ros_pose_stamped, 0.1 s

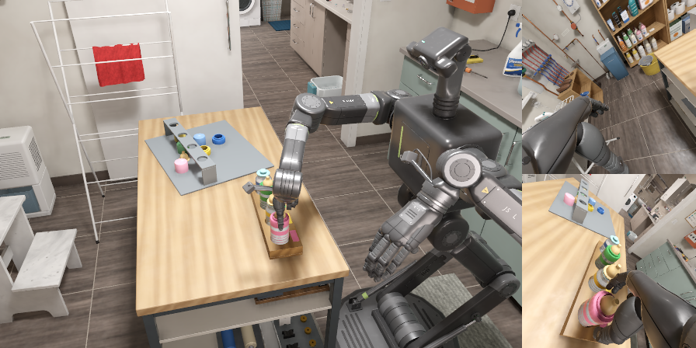R 474 -16 121, 0 0 -100, -24 -97 0, 71, tips 14 4 124, 23 89 125, 6 90 125, -10 40 66, -21 39 60. L 350 397 316, 0 0 -100, -97 -25 0, 96, tips 15 12 123, 21 -106 124, 4 -106 125, -13 -107 122, -28 -104 102. Base. Camera 738 960 950, -17 -81 -55, -98 22 -2
right_pose: {position: {x: 0.4744, y: -0.0159, z: 0.1209}, orientation: {x: 0.993, y: -0.120, z: 0.000, w: 0.001}}
right_gripper: {position: 0.0707}
right_thumb: {thumb_x: 0.0143, thumb_y: 0.0038, thumb_z: 0.1240}
right_index: {index_x: 0.0235, index_y: 0.0894, index_z: 0.1253}
right_middle: {middle_x: 0.0063, middle_y: 0.0896, middle_z: 0.1252}
right_ring: {ring_x: -0.0099, ring_y: 0.0398, ring_z: 0.0662}
right_little: {little_x: -0.0211, little_y: 0.0387, little_z: 0.0600}
left_pose: {position: {x: 0.3501, y: 0.3971, z: 0.3163}, orientation: {x: 0.789, y: -0.614, z: 0.001, w: 0.000}}
left_gripper: {position: 0.0960}
left_thumb: {thumb_x: 0.0151, thumb_y: 0.0120, thumb_z: 0.1231}
left_index: {index_x: 0.0211, index_y: -0.1057, index_z: 0.1242}
left_middle: {middle_x: 0.0040, middle_y: -0.1062, middle_z: 0.1253}
left_ring: {ring_x: -0.0125, ring_y: -0.1069, ring_z: 0.1215}
left_little: {little_x: -0.0281, little_y: -0.1044, little_z: 0.1022}
base: {forward: 0.0000, left: 0.0000, turn_left: 0.000}

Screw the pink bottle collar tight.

right_pose: {position: {x: 0.4743, y: -0.0161, z: 0.1206}, orientation: {x: 0.993, y: -0.122, z: 0.000, w: 0.001}}
right_gripper: {position: 0.0600}
right_thumb: {thumb_x: 0.0153, thumb_y: 0.0098, thumb_z: 0.1240}
right_index: {index_x: 0.0235, index_y: 0.0844, index_z: 0.1253}
right_middle: {middle_x: 0.0063, middle_y: 0.0846, middle_z: 0.1252}
right_ring: {ring_x: -0.0099, ring_y: 0.0399, ring_z: 0.0662}
right_little: {little_x: -0.0208, little_y: 0.0386, little_z: 0.0600}
left_pose: {position: {x: 0.3499, y: 0.3969, z: 0.3163}, orientation: {x: 0.789, y: -0.614, z: 0.002, w: 0.000}}
base: {forward: 0.0000, left: 0.0001, turn_left: 0.000}
